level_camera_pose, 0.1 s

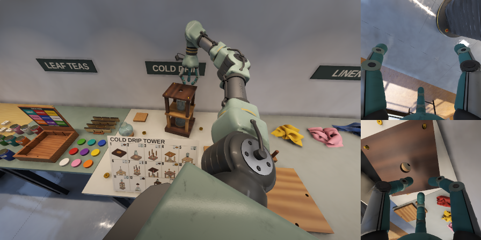R 51 327 684, -4 100 -3, 90 5 43, 37, tips 0 -27 146, 23 13 145, -22 13 145. L -355 321 -495, 0 100 0, 55 0 84, 142, tips 0 82 147, 71 -41 147, -71 -41 147. Base. Head -57 43. Camera 695, 0 69 73, 100 0 0
R513582421496600497590505543037t500500500i500500500m500500500 L411580126500600500555500584142t500500500i500500500m500500500 B500500500 E500500

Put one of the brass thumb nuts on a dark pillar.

R513582421496600497590505543042t500498501i503501502m497502502 B509500528
